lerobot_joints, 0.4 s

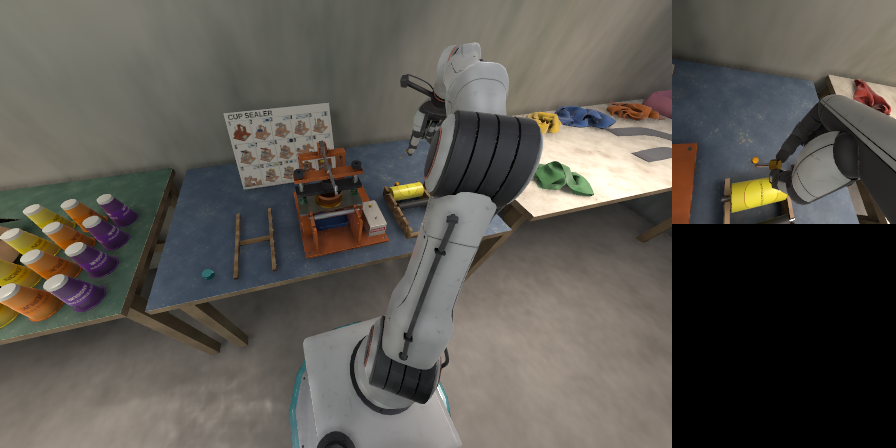R joints 32 20 77 -13 65 -15, 645 -314 217, -8 19 -98, 81 -55 -17, 3, tips 21 49 176, 23 83 178, 9 64 89, -15 61 80, -32 60 72. Torso joints 336. Base. Head -15 50. Camera 16 135 658, 62 -17 -77, -26 -97 0
{"j1.pos": 32.3, "j2.pos": 20.3, "j3.pos": 76.6, "j4.pos": -12.7, "j5.pos": 65.4, "j6.pos": -15.1, "grip.pos": 2, "thumb_x.pos": 21.4, "thumb_y.pos": 49.1, "thumb_z.pos": 176.0, "index_x.pos": 22.8, "index_y.pos": 82.8, "index_z.pos": 177.9, "middle_x.pos": 9.4, "middle_y.pos": 64.2, "middle_z.pos": 89.1, "ring_x.pos": -14.7, "ring_y.pos": 60.8, "ring_z.pos": 79.6, "little_x.pos": -31.6, "little_y.pos": 59.8, "little_z.pos": 72.3, "t1.pos": 336.2, "forward.pos": 0.0, "left.pos": 0.0, "turn_left.pos": 0.0, "pan.pos": -15.0, "tilt.pos": 50.1}

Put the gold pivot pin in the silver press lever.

{"j1.pos": 36.0, "j2.pos": 18.6, "j3.pos": 77.5, "j4.pos": 6.7, "j5.pos": 73.2, "j6.pos": -30.8, "grip.pos": 0, "thumb_x.pos": 22.3, "thumb_y.pos": 58.1, "thumb_z.pos": 173.7, "index_x.pos": 24.1, "index_y.pos": 73.4, "index_z.pos": 175.0, "middle_x.pos": 9.3, "middle_y.pos": 64.2, "middle_z.pos": 88.9, "ring_x.pos": -14.1, "ring_y.pos": 60.5, "ring_z.pos": 79.9, "little_x.pos": -30.8, "little_y.pos": 59.3, "little_z.pos": 72.5, "t1.pos": 336.2, "forward.pos": 0.2, "left.pos": 0.0, "turn_left.pos": 0.0, "pan.pos": -14.9, "tilt.pos": 50.0}
